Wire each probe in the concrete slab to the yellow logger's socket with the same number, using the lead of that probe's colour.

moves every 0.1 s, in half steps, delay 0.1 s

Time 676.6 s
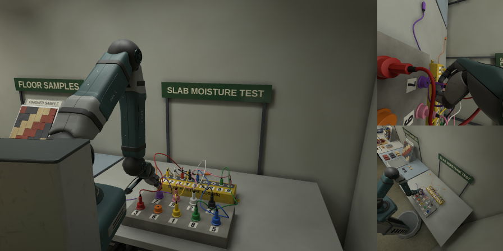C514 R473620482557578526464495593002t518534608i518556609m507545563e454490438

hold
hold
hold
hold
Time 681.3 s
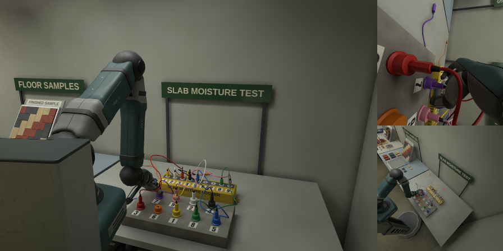C514 R470623482562570535455495589017t517525606i517570607m507544572e454496444

R421462527496488515500
R424476555491500531500
R428486576488512544500
R434496578488522551500
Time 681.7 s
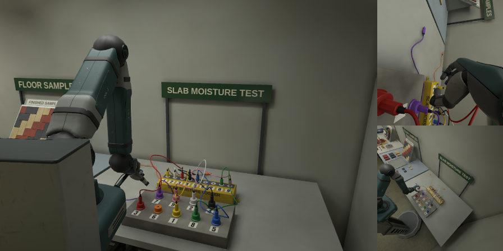C514 R454615487551578536450492586016t517525606i517569607m507543574e443486437

R439506569489530553500
R441514556491534554500
R444520542491538554500
R443526531494540553500
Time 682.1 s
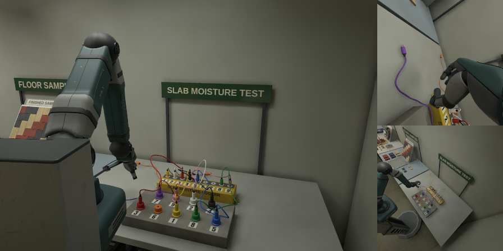C514 R440617501524595521474485595016t517525606i517569607m507543574e438486437

R442528523496542553500
R440532514498542552500
R443534508496540550500
R448536505495536545500
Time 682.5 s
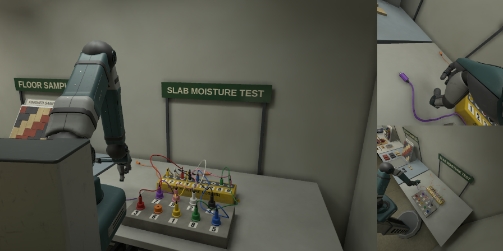C514 R427623506490598515510486599016t517525606i517569607m507543574e433491442

R456536501495532539500
R469536501497526530500
R479534501497518520500
R490522500497510510500
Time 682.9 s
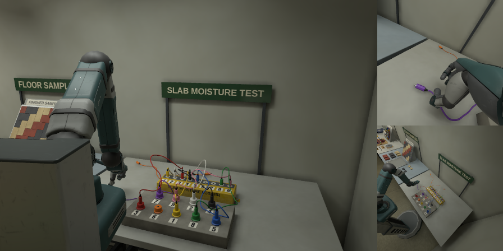C514 R416630507466593516536497593016t517525606i517569607m507543574e429499448

hold
hold
hold
R478512508500496500500
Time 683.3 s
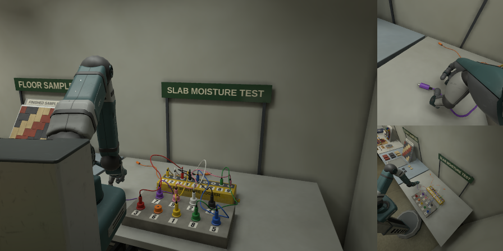C514 R415633507462591516540500592016t517525606i517569607m507543574e428501449

R459526516500492500500
R460536515500492500500
R474536510500494500500
R485530506
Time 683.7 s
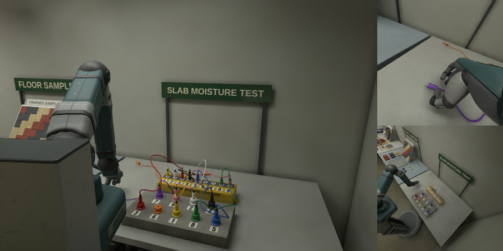C514 R409638509462591515536500593016t517525606i517569607m507543574e425506451

R493522502t501504500i501495500
R497514500
hold
Rt500503500i500495500
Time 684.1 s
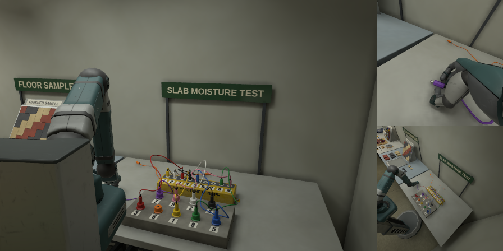C514 R407643510461591514534500594012t517527607i518565607m507543574e423511454

hold
Rt500502500i500495500
Rt500502500i500495500
Rt500503500i500495500
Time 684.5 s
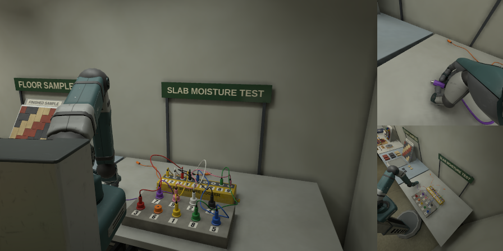C514 R407643510461591514534500594007t517530607i518561608m507543574e423511454

Rt500503500i501495500
Rt500504500i501495500
Rt500501499i500498499
Rt500502498i500498498m500500497
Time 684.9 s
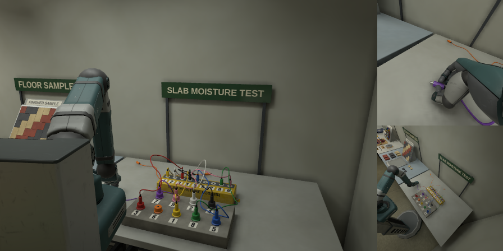C514 R407643510461591514534500594003t517532607i519557609m507543574e423511454

R500500500502502501500
R501500498507514513500t501504498i501496498m500500497
R501502496513526528500m500500497
R501504496520532539500
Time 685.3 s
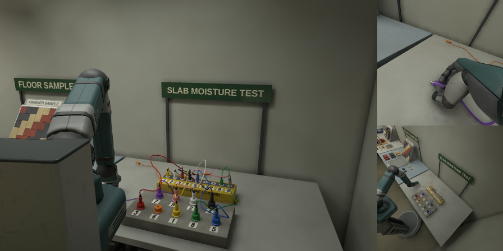C514 R407643510458589518538500592002t518533607i518557608m507544571e423512454

R501504498525532543500m500500497
R501504498525526540500
R501504498523520533500
R501502498515510520500
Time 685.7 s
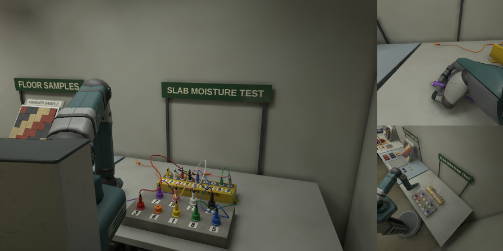C514 R406643511441570541558500582002t518533607i519557609m507544568e423521457

hold
hold
R500502500t500505497i501493496
Rt501513493i503486492
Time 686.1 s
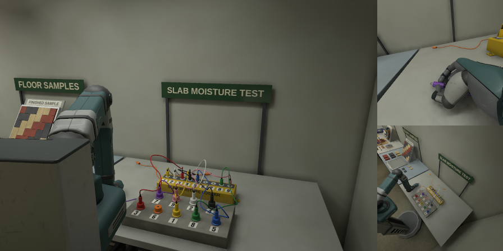C514 R406643511438561549561500579002t518533607i519557609m507544567e423525458

Rt502522487i505479485m500501499
R500500500t503526483i506475481m500501498
R500498500t503526482i506475480m500500497
R500490500m500500497
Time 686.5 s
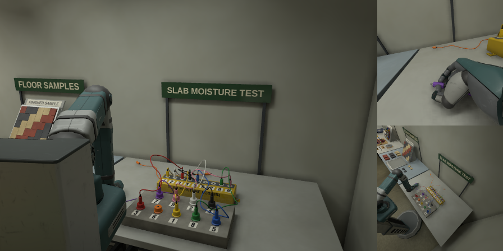C514 R406643511438562549561500579002t518534607i518557609m507544566e423525458

R502460501t503527481i506475479m500501498
R503426500
R510396497500502500500
R517380498500504500500
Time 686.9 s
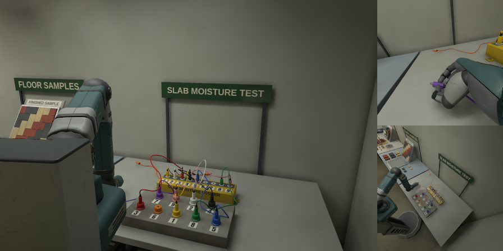C514 R406634511438562549561499579002t519534608i519557609m507545563e423517456

R527376498500506500500
R537378498500508500500
R544380499501506493500
R550380498501502483500
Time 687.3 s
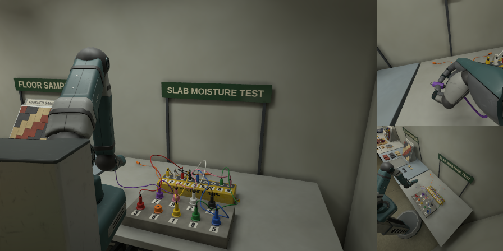C514 R413605510441562552565499576003t519533608i519557609m507545563e430487438

R555382498500498477500
R557384499498498473500
R560386498499496469500
R561386500499494466500
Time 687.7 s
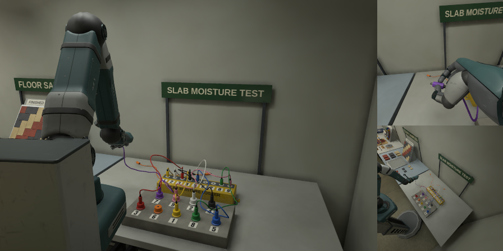C514 R424583510450570551564490576003t519533608i519557609m507545563e434473421

R564388499497492465500
R567392499494492462500
R577404499492492461500
R590420499492494458500
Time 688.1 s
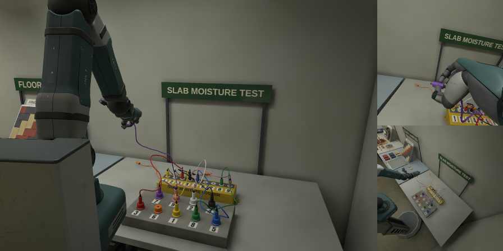C514 R440557510470583547553474581003t519533608i519556609m507545563e437462395

R602440499492494458500
R612458499489496459500
R621476498486496459500
R624490498486496459500
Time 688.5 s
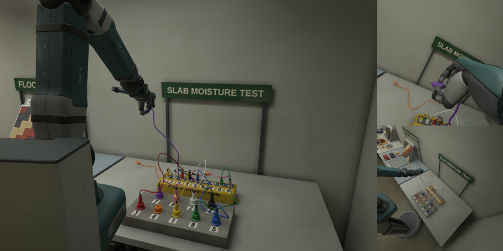C514 R460546509492591541542466584003t519533608i519556609m507545563e438461390

R624502498485496460500
R625514496482496461500
R623526495482494461500
R621534495481492462500
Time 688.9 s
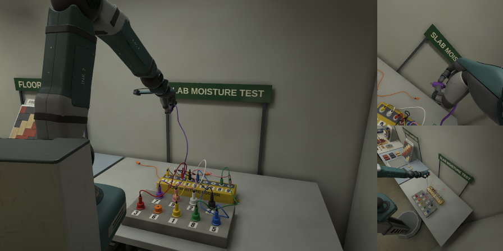C514 R486546509518593531529465589003t519533608i519556609m507545563e443462395

R616544497480492464500
R614556498480492467500
R608570498479490468500
R599582497479488468500
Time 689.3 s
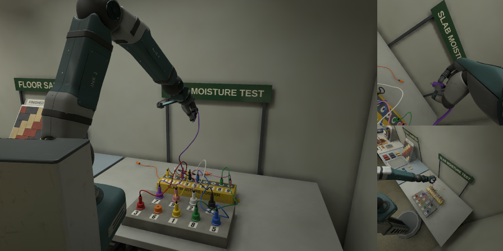C514 R514556508544588518513474596003t519533608i519556609m507545563e455469409

R579598496481486470500
R558612497481484472500
R533624500483484476500
R514630501485484480500
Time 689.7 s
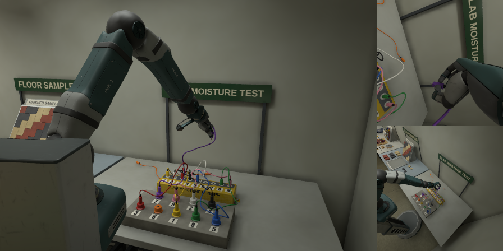C514 R529575508559580511500486599003t519533608i519556609m507545563e464477418

R504630498490488484500
R500626500495492491500
R500616500498496496500
R497602500
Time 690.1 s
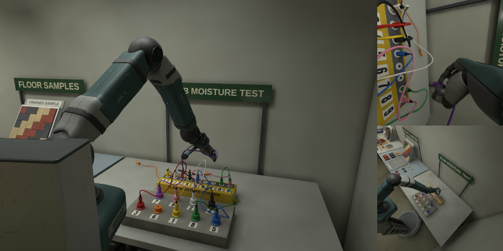C514 R532602508566574510490495599003t519533608i519556609m507545563e473491431

R497580500
R497560500
R498532499
R500510500t503528479i506474479m500500499
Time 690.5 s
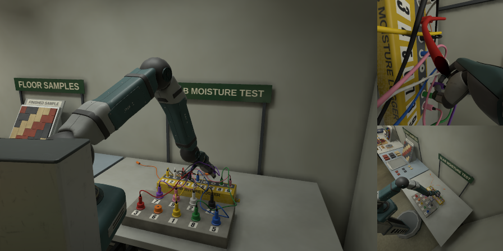C514 R532620508567574510490495599003t519533608i519556609m507545563e477504438

hold
hold
hold
hold
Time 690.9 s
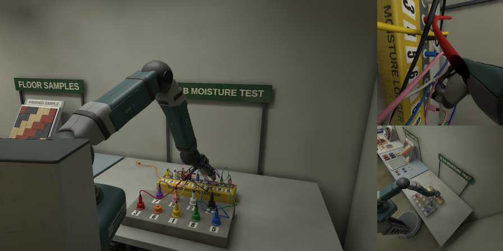C514 R532622508567574510490495599002t519533608i519556610m507545562e478505438

R498500499
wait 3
R498504499498496493500
R494510498497492488500
R494512501499494492500
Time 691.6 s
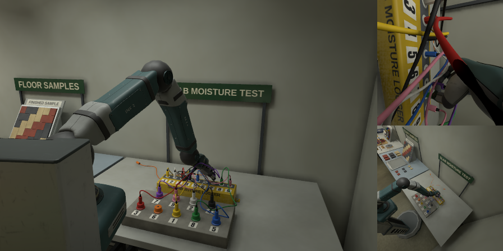C514 R532622508568573511488496599002t519533608i519556610m507545562e478505438

R499510502
R500508500
R498510499
R500508500
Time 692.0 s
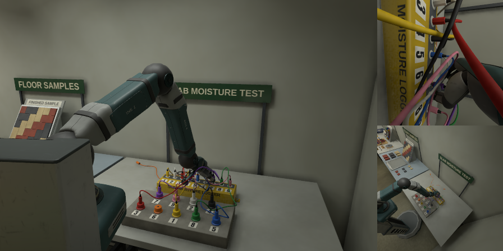C514 R531624508570570512486497599002t519533608i519556610m507545562e478507439

R500508500
hold
hold
R501506498498500499500
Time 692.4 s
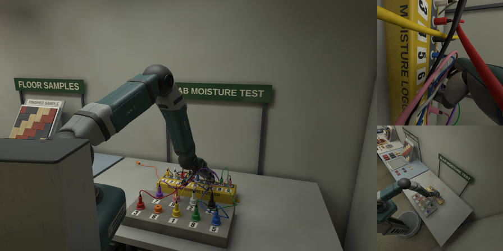C514 R531625508570570513485497599002t518533608i518556610m507545562e478508440

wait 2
R501508498
R502512497499502502500
R502516497500502503500
R504518495500502503500
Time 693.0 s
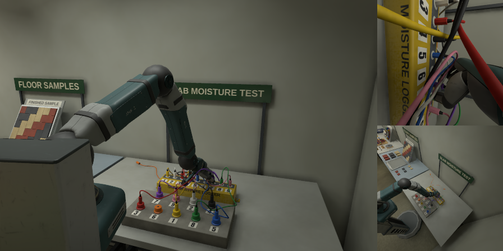C514 R531625508570570513486496599002t518533608i518556610m507545562e478508440

R504520495
R502522494498502503500
hold
Rt505528480i507473477
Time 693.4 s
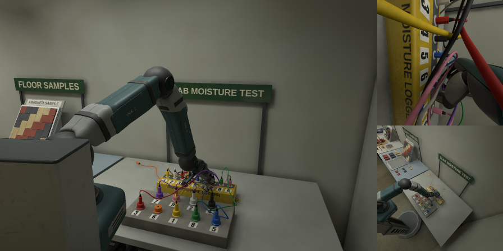C514 R531627508569571512487495599002t517534607i518557610m507545562e479509440

hold
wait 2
R501506496
R501504498t505527480i507473478
Rt504521487i505480484m500499503
